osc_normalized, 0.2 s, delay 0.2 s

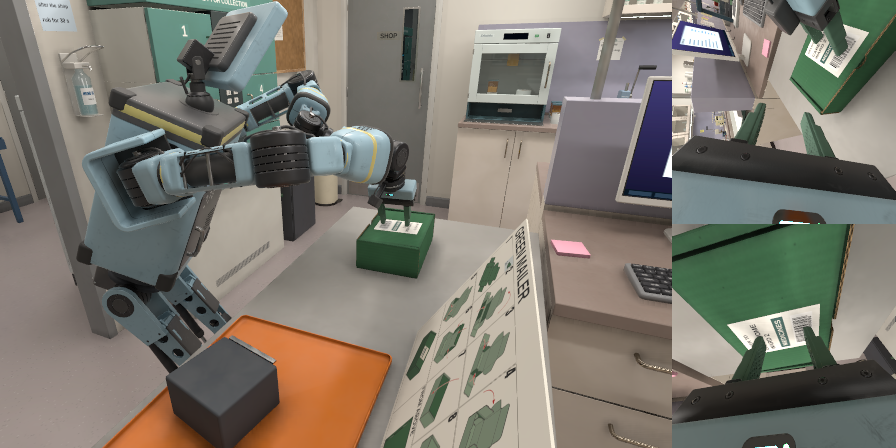R 606 -97 100, 17 34 -93, -93 37 -3, 53. L 546 22 210, 85 -13 -51, -50 7 -86, 50. Base. Camera 452 -1061 506, 0 92 -40, 100 0 -1

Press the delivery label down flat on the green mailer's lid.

[0.008, 0.013, -0.053, 0.000, 0.000, 0.000, 0.03, 0.000, 0.000, 0.000, 0.000, 0.000, 0.000, 0.09, 0.000, 0.000, 0.000]
